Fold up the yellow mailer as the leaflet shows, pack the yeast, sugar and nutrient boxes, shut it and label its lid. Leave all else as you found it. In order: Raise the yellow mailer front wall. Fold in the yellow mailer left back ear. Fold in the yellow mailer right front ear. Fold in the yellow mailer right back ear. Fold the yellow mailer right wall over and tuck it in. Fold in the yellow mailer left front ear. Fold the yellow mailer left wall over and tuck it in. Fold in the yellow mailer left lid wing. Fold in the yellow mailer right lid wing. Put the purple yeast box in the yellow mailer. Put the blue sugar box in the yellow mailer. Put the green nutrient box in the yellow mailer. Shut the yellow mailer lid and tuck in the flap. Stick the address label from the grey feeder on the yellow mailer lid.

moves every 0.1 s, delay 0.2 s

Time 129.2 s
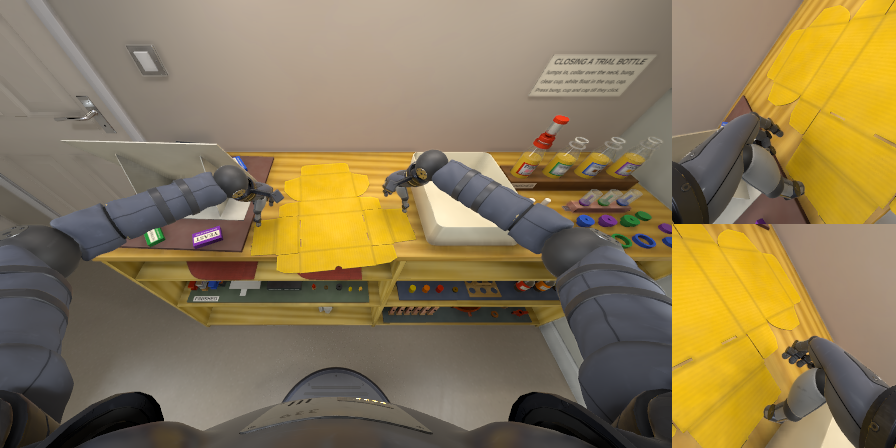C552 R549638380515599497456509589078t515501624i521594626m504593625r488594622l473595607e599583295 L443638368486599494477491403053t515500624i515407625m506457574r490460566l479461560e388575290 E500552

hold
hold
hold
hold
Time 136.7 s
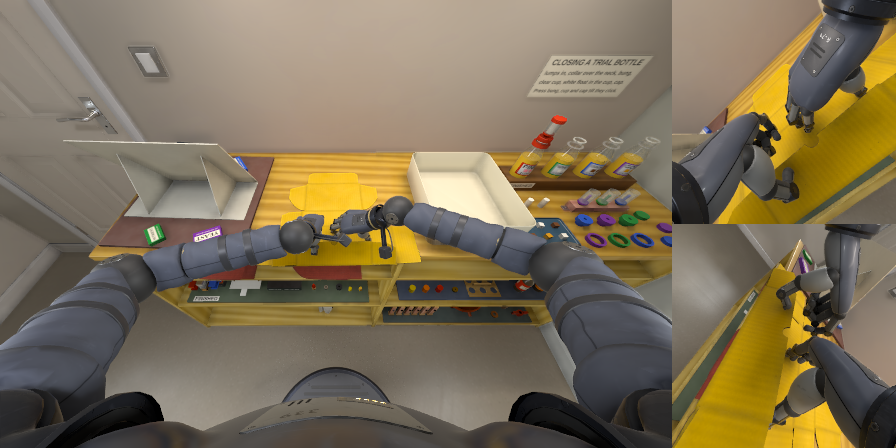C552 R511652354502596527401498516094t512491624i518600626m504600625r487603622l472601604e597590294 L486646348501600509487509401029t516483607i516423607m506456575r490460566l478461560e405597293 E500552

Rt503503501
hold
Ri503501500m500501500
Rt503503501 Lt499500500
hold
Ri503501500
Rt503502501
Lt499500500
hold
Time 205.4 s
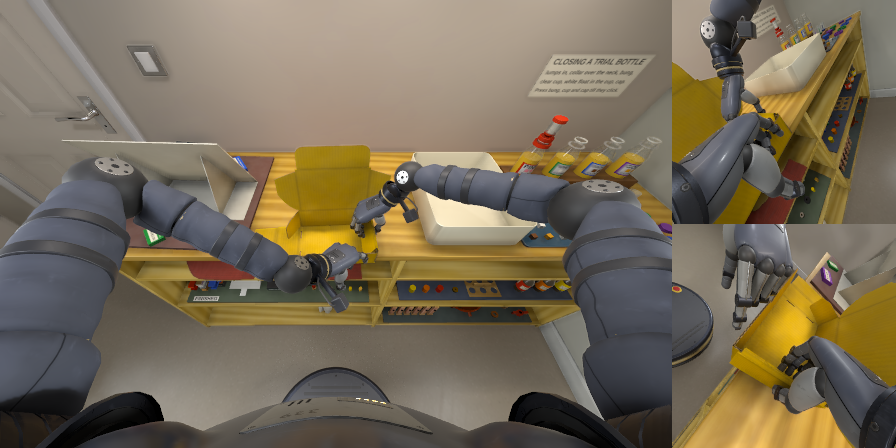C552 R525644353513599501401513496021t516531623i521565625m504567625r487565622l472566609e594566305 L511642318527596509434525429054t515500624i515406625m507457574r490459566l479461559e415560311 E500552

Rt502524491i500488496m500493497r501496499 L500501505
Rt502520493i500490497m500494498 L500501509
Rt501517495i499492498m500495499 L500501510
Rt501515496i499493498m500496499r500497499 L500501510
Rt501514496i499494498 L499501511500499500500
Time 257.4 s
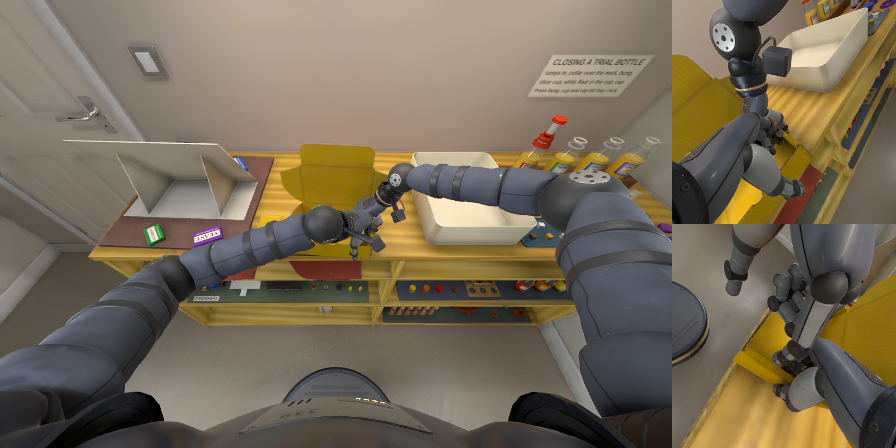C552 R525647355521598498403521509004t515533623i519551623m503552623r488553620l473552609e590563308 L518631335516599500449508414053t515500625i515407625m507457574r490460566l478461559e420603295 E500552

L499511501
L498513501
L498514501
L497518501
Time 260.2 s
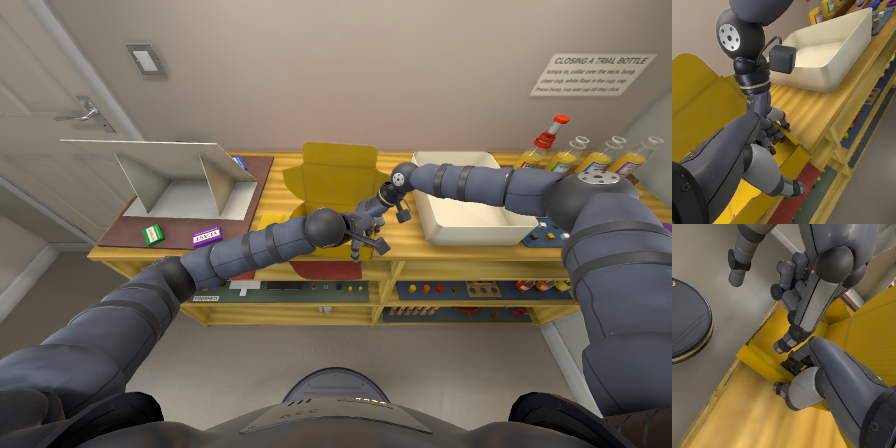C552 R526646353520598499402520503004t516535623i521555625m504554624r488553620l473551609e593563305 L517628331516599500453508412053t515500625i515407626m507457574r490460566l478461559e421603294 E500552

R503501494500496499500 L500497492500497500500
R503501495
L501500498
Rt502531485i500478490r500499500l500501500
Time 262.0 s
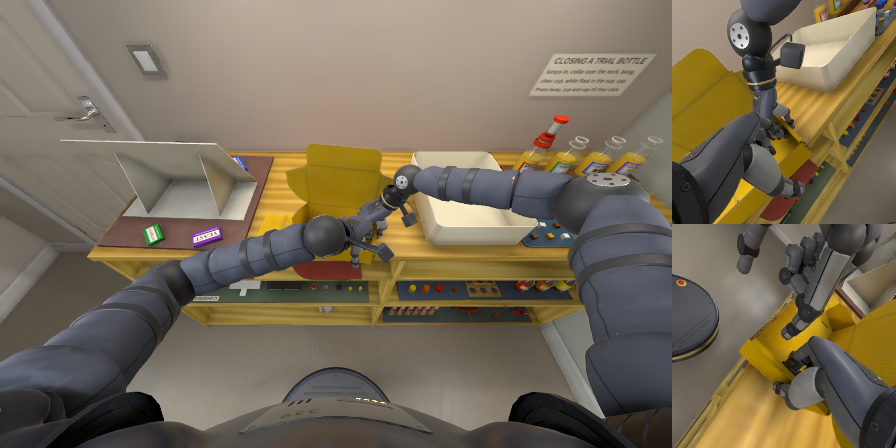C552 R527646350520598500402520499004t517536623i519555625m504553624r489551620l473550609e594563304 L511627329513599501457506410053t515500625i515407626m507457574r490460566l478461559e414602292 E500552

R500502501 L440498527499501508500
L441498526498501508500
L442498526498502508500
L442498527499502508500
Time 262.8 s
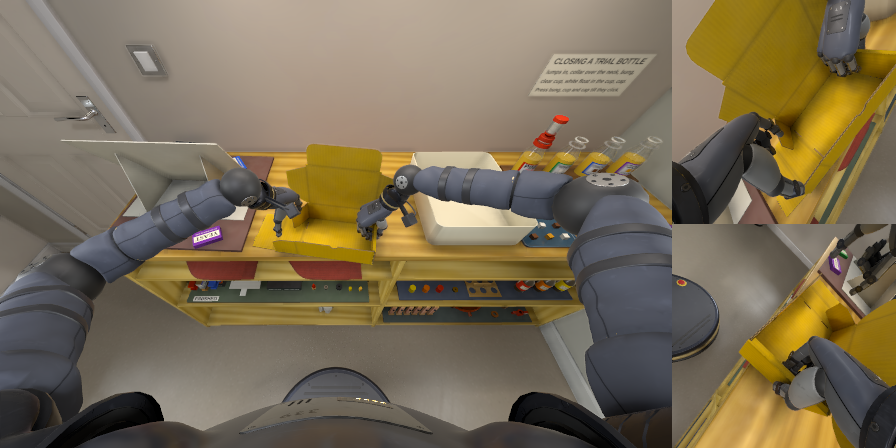C552 R528646350521598500402521499004t517535623i519555625m504553624r489551620l473551609e595563305 L460626352491600497452493412053t515500625i515407626m507457574r490460566l478461559e387584285 E500552

Rt500531485i500477488m500492496l500499500 L476520525500501504500
L486526524
L495532523500500501500
L501535523
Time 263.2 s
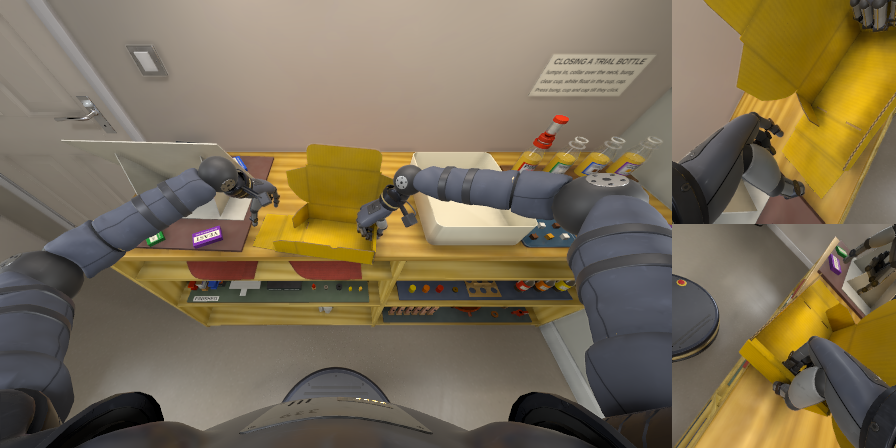C552 R528646350521598500402521499004t517535623i520555625m504553624r489551620l473551609e595563305 L446632363484599496451489413053t515500625i515407626m507457574r490460566l478461559e387584285 E500552

L504533518
L503528513
L501522507
L501516501
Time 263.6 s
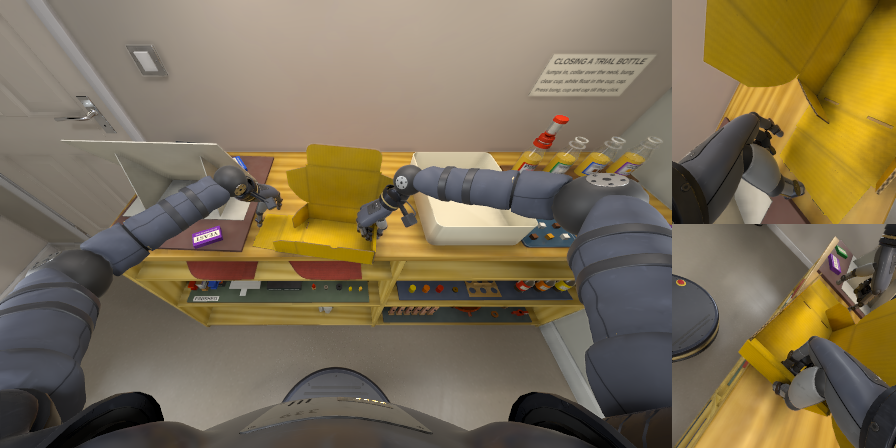C552 R528646350521598500402521499003t517535623i521555625m503553624r489551620l473550609e595563304 L446644370484599496452488413053t515500625i515407626m507457574r490460566l478461559e393588288 E500552

L499509492500498500500
L498505483500496500500
L496504478500495501500
L496504478499494501500
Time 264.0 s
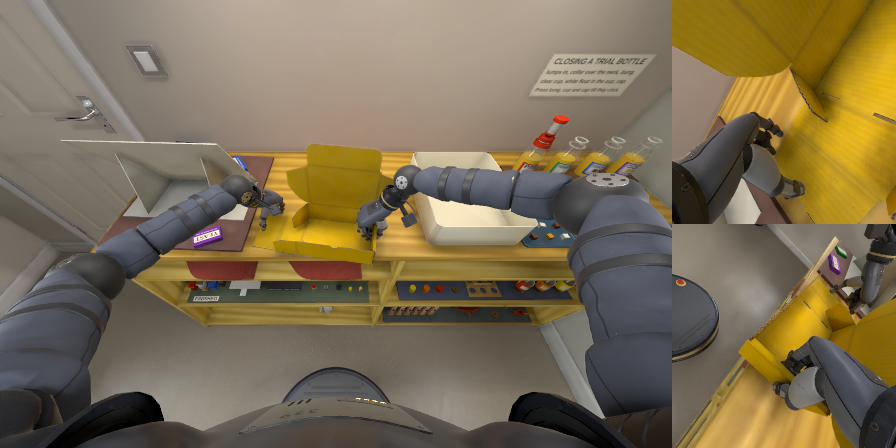C552 R528646350521598500402521499004t517535623i521555625m503553624r489551620l473550609e595563305 L446651370484599496453489412055t515500625i514404625m507457574r490460566l478461559e393591287 E500552

L496503479498494501500i502506501
Rt499532485l500501500 L497503480498494500500i502507501
L497503480498495500500i502508501e491498491
L498503482498495501500i502509501
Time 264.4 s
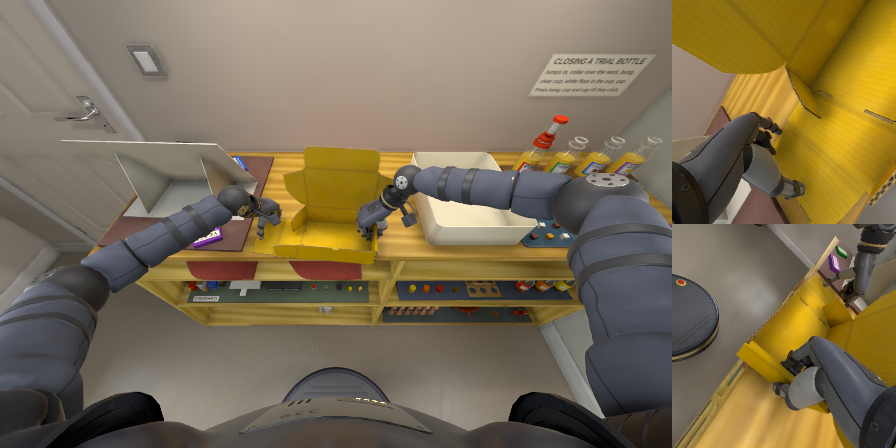C552 R528646350521598501402521499004t516535623i521554625m503553624r489551620l473550609e595563305 L445651363484599496460490409056t515500625i514402625m507457574r490460566l478461559e390592283 E500552

L498503488i502509501
L499504494
Li502508501
hold
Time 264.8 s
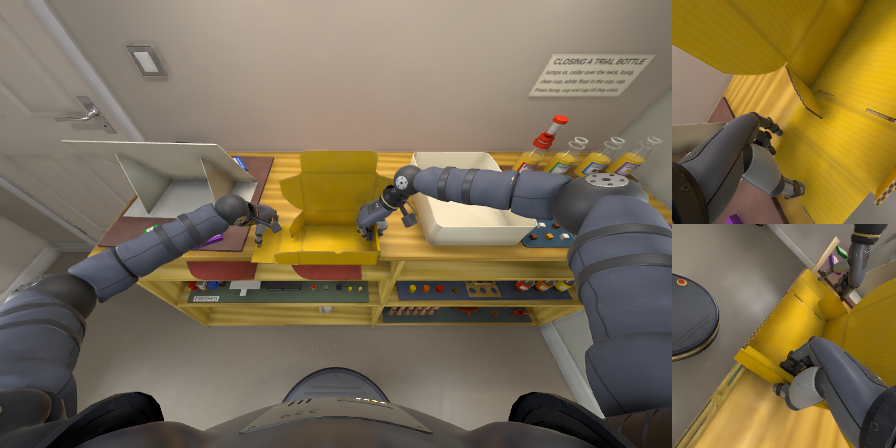C552 R528647350521598501402521498004t515534623i521553624m503553624r488552621l473551609e594563305 L444651357484599495466490407054t515500625i515405625m507457574r490460566l478461559e387592279 E500552

Rt501527489i499483492m501493497l500499500 L499503498
R500501501499500502500t500511497i499493498m501497499r500499500 L500499498
R501500501500501503500t500499500i501501500m500501500r500501500l500501500 L500495498i501508502
R502500502500501504500t501498500i503502500m500502500r500502500l500503500 L501490500
R502500501500501505500t500498500i501503500m499503500r500503500l500503500 L501487501i500501501
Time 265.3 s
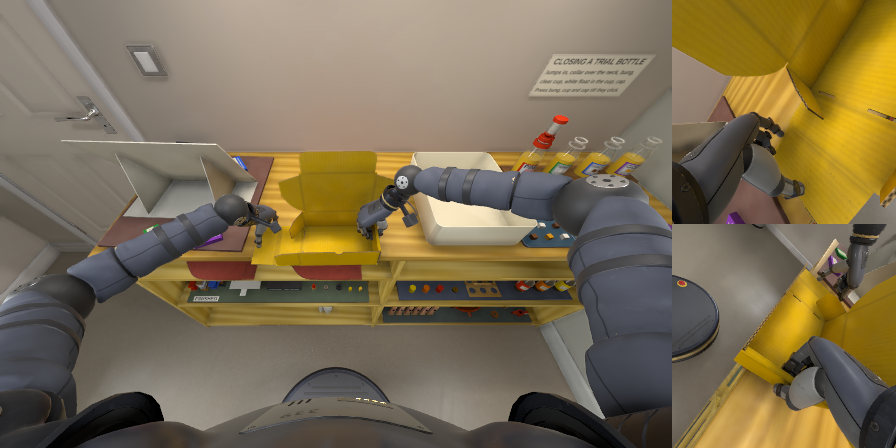C552 R528646350519598500402519498005t514533624i518553625m503554625r488553621l473551609e595563304 L444650356484599494466489407052t515500625i516410625m507457574r490460566l478461559e387592279 E500552

R502499501500501504500t500497500i501504500m500504500r500504500l500505500 L501487501i499495499
R502499501500501503500t500490500i501513500m500514500r500512501l499514500 L501488501i499494499
R500499500500501503500t500483500i501520500m500521500r500524500l499523501 L502487501500501501500
R499500499500500503500t500477501i500524501m501524501r500525501l499525501 L503486499500503501500
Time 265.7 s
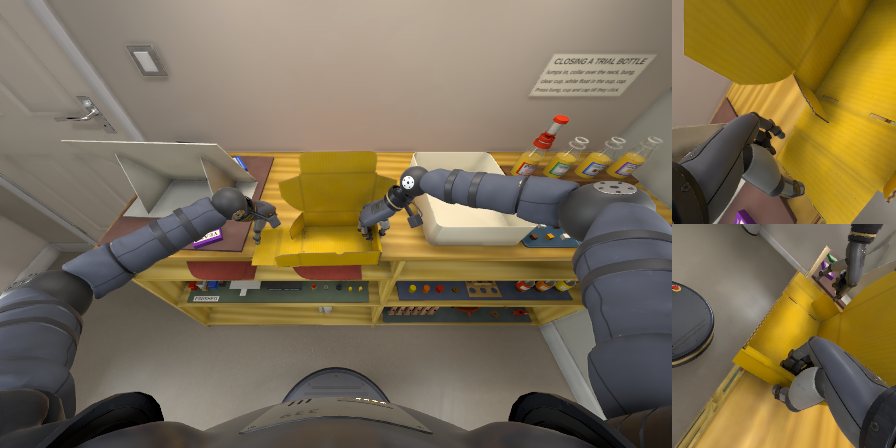C552 R528646350513599500401513500017t515528624i521560625m503560625r488559621l473558609e598565302 L444645356484598494466488407052t515500625i516409626m507457574r490460566l478461559e386590280 E500552

R499500499t500475501i500528501m501524501r500527500l499528498 L508482494502508501500
R499500499500500501500t500483500m501519500l500520496 L513476490504515500500
R498500499r499512500 L518472486506522500500
R498501499l501504498 L520472484508527501500
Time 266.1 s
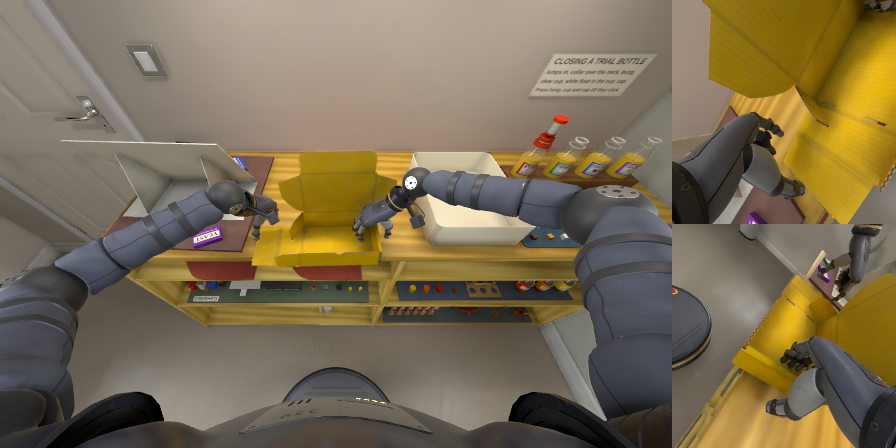C552 R528646350510599500401510500075t514501625i521592626m504590626r488591622l471592608e598566301 L447637354482598499455491411053t515500625i515407626m507457574r490460566l478461559e385587280 E500552

R498501499 L521478487508528501500
R498501499 L520485493508528501500
R498502499 L519493499508527500500
R498502499l499503499 L518499504508527500500
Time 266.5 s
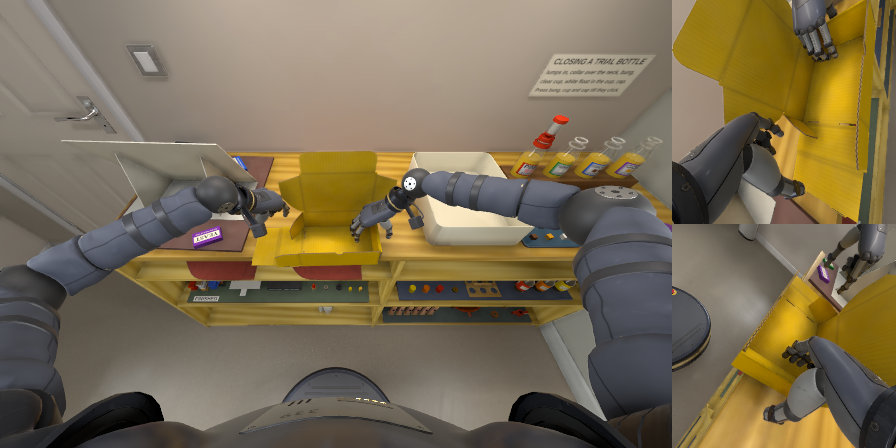C552 R527647350510599500401510500081t515498624i521595626m504595625r487596622l473593608e598566302 L456627350484597517424499436053t515500625i515407626m507457574r490460566l478461559e381583279 E500552

R498501499500500501500 L517502507507527500500
R497501499 L517503507508527500500
R498501499 L517504507508526500500
R498501499 L516504507508526500500
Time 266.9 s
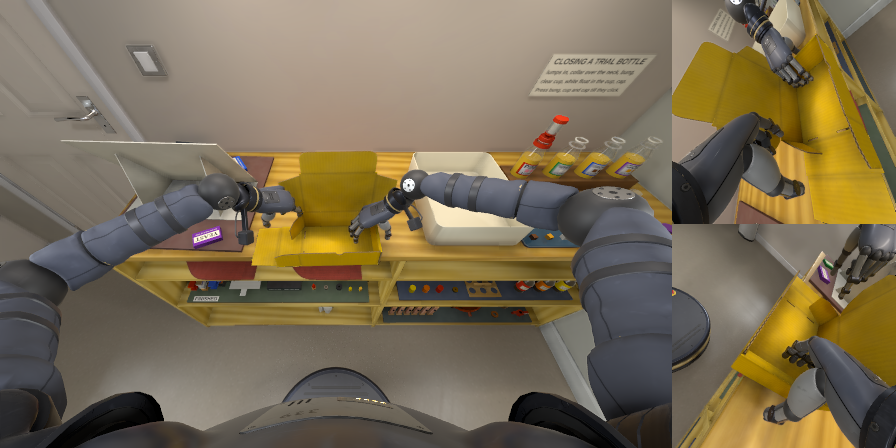C552 R526647349509600500400509500081t514498624i521595626m504595625r487596622l472596607e598567302 L463627352492595531406503466053t515500625i515407626m507457574r490460566l478461559e382582280 E500552

R498501499 L515505507508525501500e509500511
R498502499 L513507506507523501500
R498506499 L509514503504515500500
R499510499 L504521501502507500500
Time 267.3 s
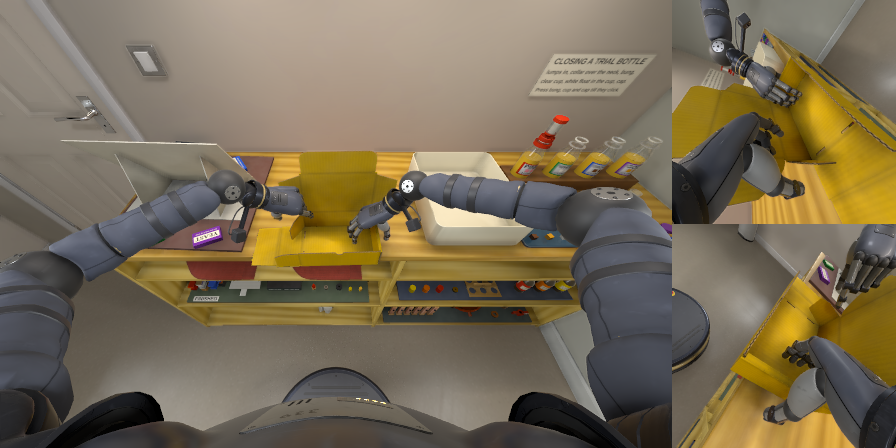C552 R525648349509600500400509500081t514498624i521595626m504595625r487596622l472596607e598567302 L471629356507590543400504506053t515500625i515407626m507457574r490460566l478461559e387583285 E500552

R500513499 L501525499
R500514500e496505501 L500524498
R501514499 L500517499500500500500
Ri499502499
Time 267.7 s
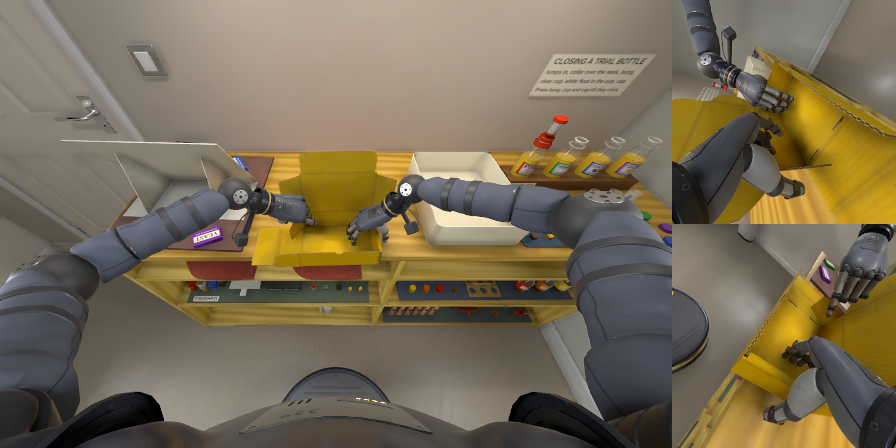C552 R525650350507600501400507500080t515498624i522593626m504594625r487596622l472596607e597569303 L472639356510589544401504513053t515500625i515407626m507457574r490460566l478461559e389587286 E500552

Rm500502501
R502513500499500497500i499503499
Rm500503501
Ri499504500
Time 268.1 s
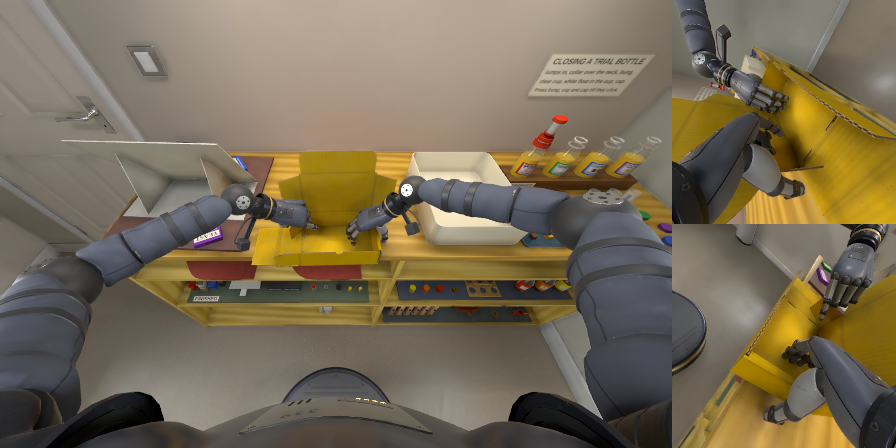C552 R524651350505600500400505500080t514498624i522593625m504593624r487596622l472596607e597570302 L472640356510589544401504513053t515500625i515407626m507457574r490460566l478461559e389588286 E500552

Rm500504502
Ri498504500
Rm499504502 L499501503
Ri498504500 L499502504
Rm499505502
Ri500501500 L500501503
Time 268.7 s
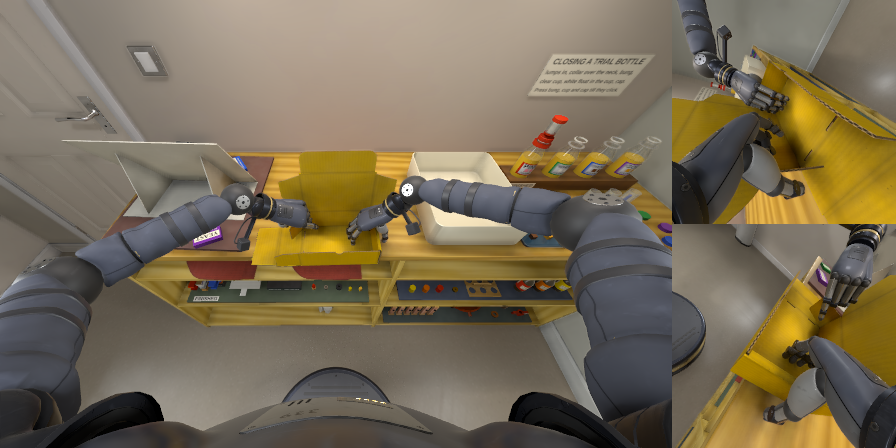C552 R524651350505600501400505500081t514498624i520596625m505593625r487596622l472596607e597570302 L472640357510589544401504513053t515500625i515407626m507457574r490460566l478461559e389588286 E500552

Ri501500500m499507502
Ri501499500m498507502
R502513499m498508502 L503501500500499500500
Ri501498500 L513500496498496500500
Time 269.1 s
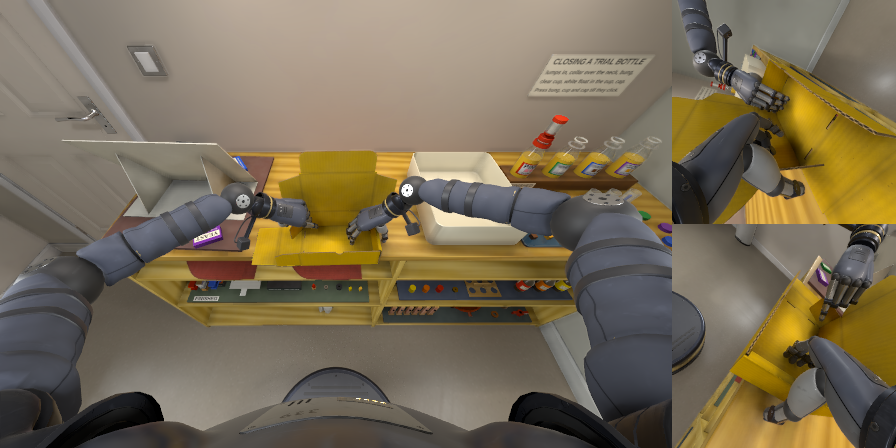C552 R524651350505600501400505500082t514498624i520598625m505593625r487596622l472596607e597570302 L472640357510589544401504513053t515500625i515407626m507457574r490460566l478461559e390588286 E500552

Rm498509502 L523500494496493500500
R503514499i501498500 L529500496496493500500
Ri501498500m498510502 L529500501498495499500
Ri501497500m498511502 L528500505501499496500
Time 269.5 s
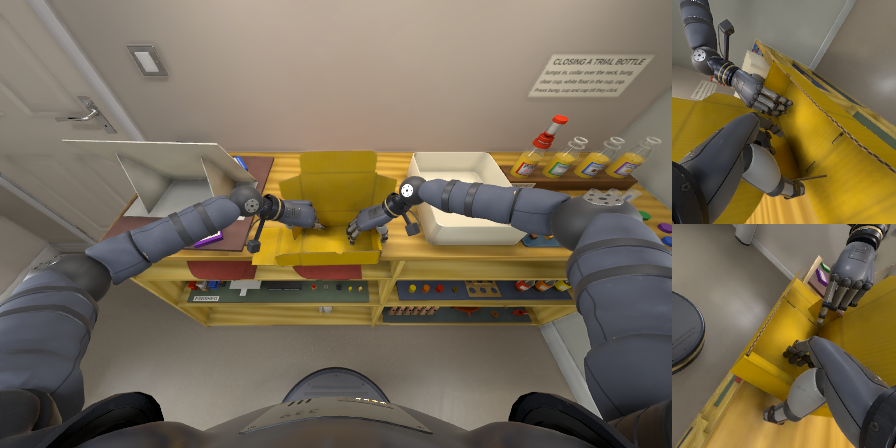C552 R524651350505600501400505500081t514498624i521596625m505592625r487596622l472596607e597570302 L480640354506591541400505505053t515500625i515407626m507457574r490460566l478461559e393589289 E500552

Rm497511502 L526500509503502493500
L522500514504504492500t499498500e513505507
Rm497512502 L518499518504505491500
R502514500i500499500 L513500521504505492500
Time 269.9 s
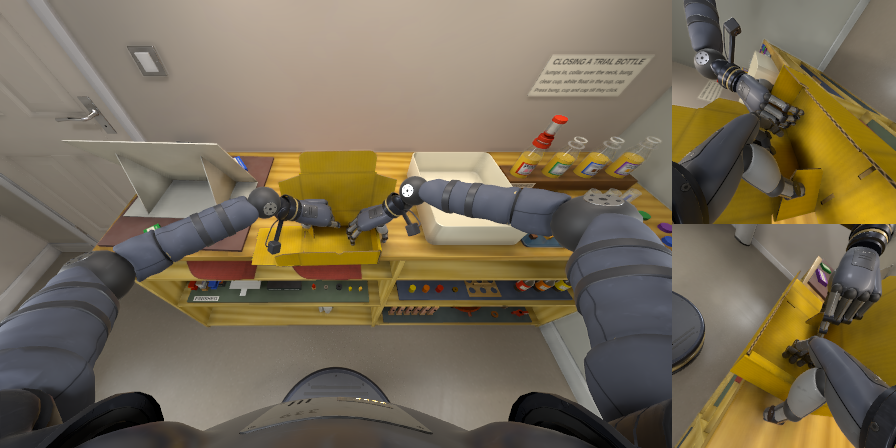C552 R524651350505600501400505500080t514498624i522595625m504593625r487596622l472596607e597570302 L492639357514589544401513506055t515502624i515407626m507457574r490460566l478461559e399592292 E500552

L508501517503504494500
Rm497513502 L500502504501501499500t499497500
Ri499501500 L495502493498498503500
L491502489497497505500
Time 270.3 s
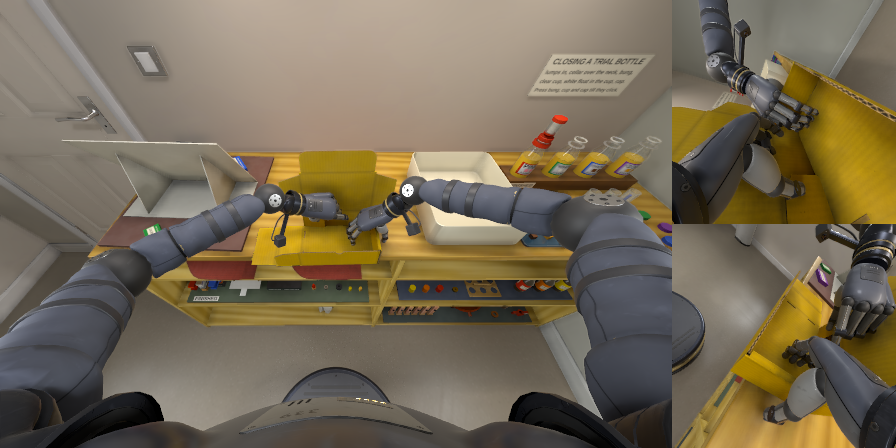C552 R524650350504600501400504500080t514498624i522594625m504594625r487596622l472596607e597570302 L495638362523585547403520512053t516500624i515407626m507457574r490460566l478461559e403594293 E500552

Rm497513502 L490503490497497506500
L488503492496496506500t499500500
L487503494496496505500t499501500
Rm497514501 L486503496497497505500
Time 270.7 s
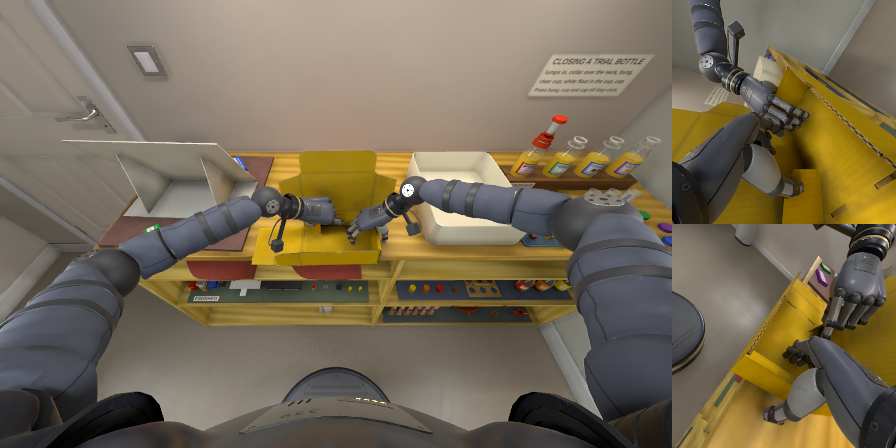C552 R524650350504600501400504500081t514498624i521595625m504594625r487596622l472596607e597570302 L491639357514589544401512506051t515498624i515407626m507457574r490460566l478461559e399591292 E500552

L487503498497497505500t500502500
L488503500497498504500
Rm497515501 L488503501
L489502501499500501500
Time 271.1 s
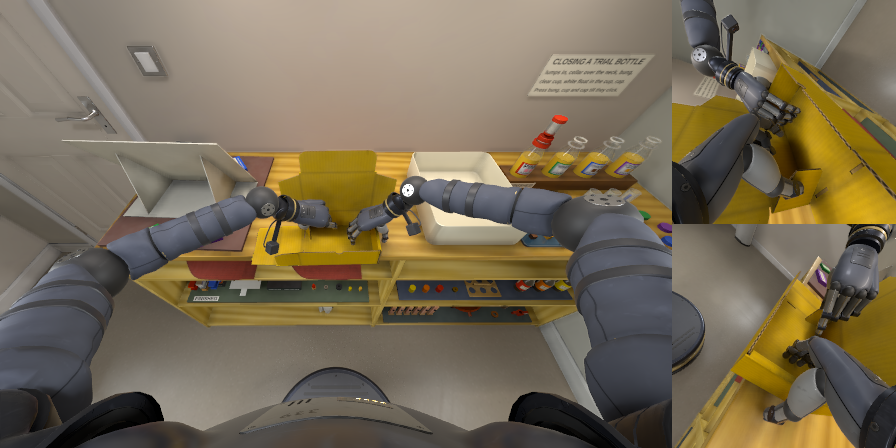C552 R525650350504600501400504500081t514498624i521595625m504594625r487596622l472596607e597570302 L485640355506591541400506501053t515500624i515407626m507457574r490460566l478461559e396589291 E500552

L489502501500501501500
L487502501501503500500
Rm497515501 L487500502
L487496502498499500500
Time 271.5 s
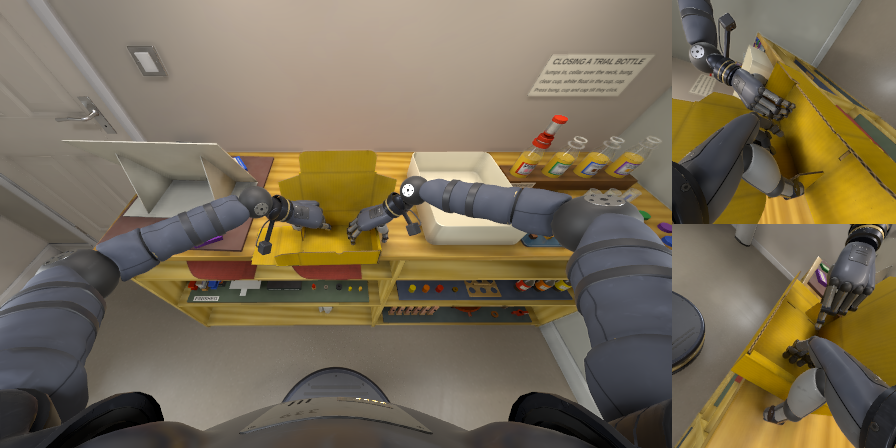C552 R525650350504600501400504500081t514498624i521595625m504594625r487596622l472596607e597570302 L481640354505591541400504503053t515500624i515407626m507457574r490460566l478461559e393588289 E500552

Rm497516500 L488491502495495500500
L490486501491491499500e494488502
L492481501488488499500
L493479500487486499500
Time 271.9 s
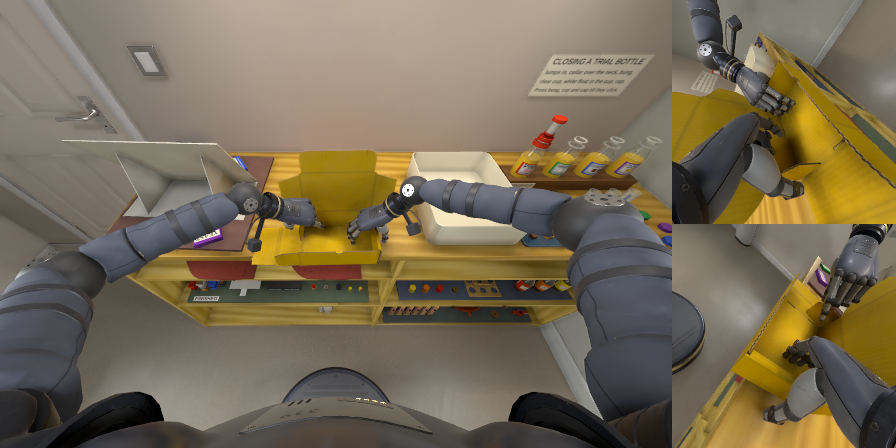C552 R525650350504600501400504500081t514498624i521595625m504594625r487596622l472596607e597570302 L476636353504593536400505497053t515500624i515407626m507457574r490460566l478461559e389585288 E500552

L494482500489488499500
L496491501494493500500
hold
L499502503499500500500
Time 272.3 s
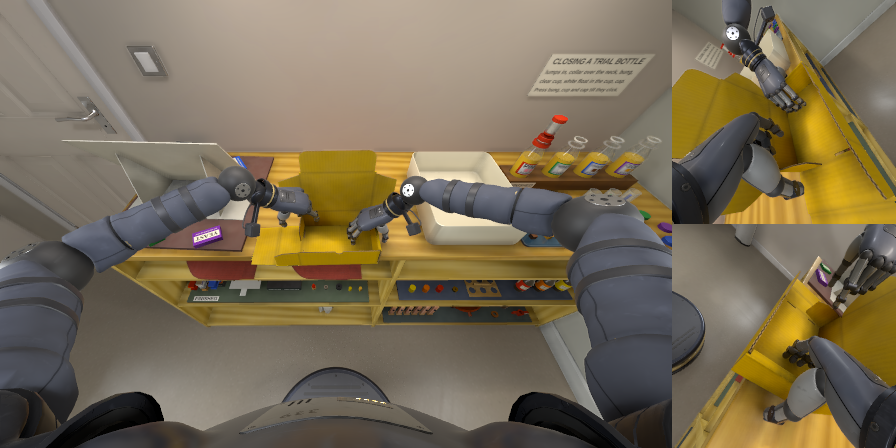C552 R525650350504600501400504500081t514498624i521595625m504595625r487596622l472596607e597570302 L473628352500597522402504480053t515500624i515407626m507457574r490460566l478461559e388581289 E500552

hold
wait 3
L499503503
hold
hold
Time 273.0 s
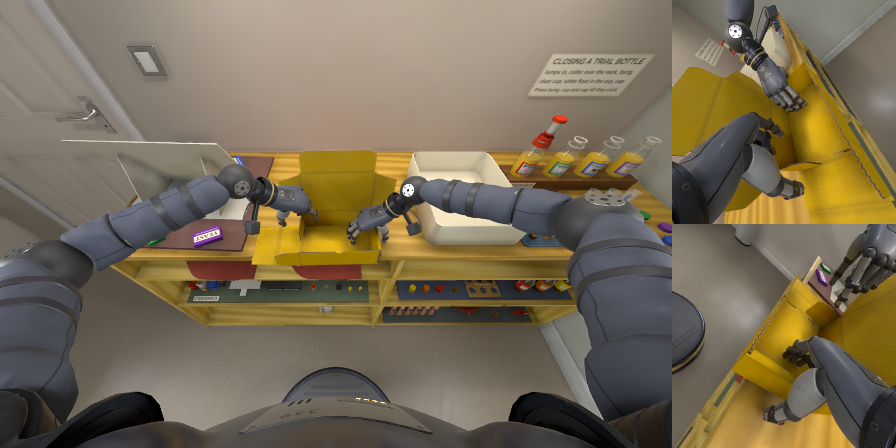C552 R525650350504600501400504500081t514498624i521595625m504595625r487596622l472596607e597570302 L473628352500598522402504480053t515500624i515407626m507457574r490460566l478461559e388581289 E500552

hold
Li500499500
Lt500502500i501497500m499500507r500501502
Lt500506500i503493500m498492527r500503515l501503508
Lt500510499i505491499m498466546r498485543l500497531
Lt501510498i505491498m498444542r497449553l496470547
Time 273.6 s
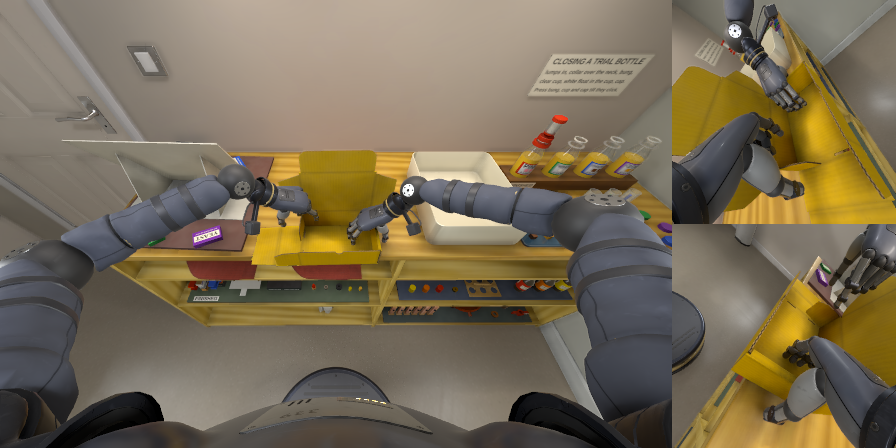C552 R525650350504600501400504500081t514498624i521595625m504595625r487596622l472596607e597570302 L473628352500598522402504480057t515502624i516403626m506457584r490462570l479462561e388581289 E500552

Lm499450523r497434537l492439535
Lm501468505r500454513l492443514
Lt500501500m500486500r500480499l496462495
Lr500491498l500486494
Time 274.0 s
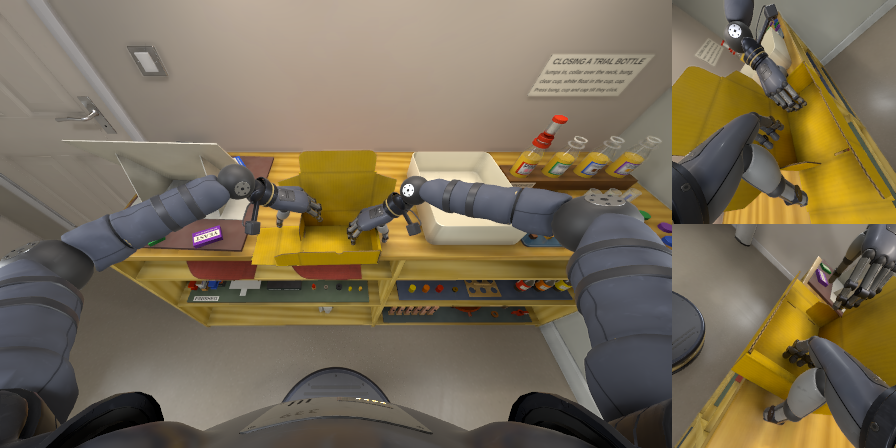C552 R525650350504600501400504500081t514498624i521595625m504595625r487596622l472596607e597570302 L473628352500598522402504480096t515512623i521395624m504400626r487403623l472410608e388581289 E500552

Lr500493499l501494497
hold
hold
L495503490497486499500t500487502i500513502m500508500r500509500l501508504
